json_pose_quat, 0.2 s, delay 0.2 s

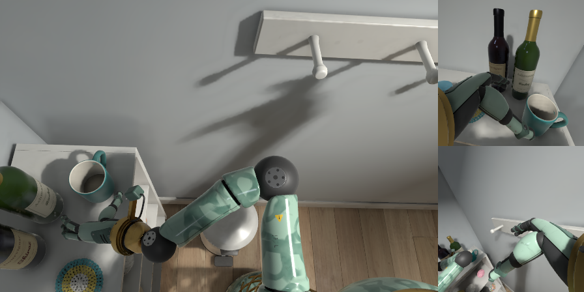R 361 -95 1440, -24 84 -49, 95 29 5, 81, tips 13 -10 103, 18 89 104, 3 90 105. L 284 524 1121, 67 33 -66, 47 -88 4, 81, tips 13 16 101, 18 -94 102, 4 -94 103. Camera 149 316 1788, 38 -6 -92, 1 -100 7
{"right": {"position": [0.361, -0.095, 1.440], "rotation": [0.394, -0.503, -0.702, -0.315], "gripper": 0.081, "thumb": [0.013, -0.010, 0.103], "index": [0.018, 0.089, 0.104], "middle": [0.003, 0.090, 0.105]}, "left": {"position": [0.284, 0.524, 1.121], "rotation": [0.082, -0.882, -0.228, -0.403], "gripper": 0.081, "thumb": [0.013, 0.016, 0.101], "index": [0.018, -0.094, 0.102], "middle": [0.004, -0.094, 0.103]}}

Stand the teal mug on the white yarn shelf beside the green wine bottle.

{"right": {"position": [0.360, -0.096, 1.440], "rotation": [0.393, -0.503, -0.702, -0.316]}, "left": {"position": [0.282, 0.524, 1.121], "thumb": [0.013, 0.015, 0.101], "middle": [0.004, -0.095, 0.103]}}
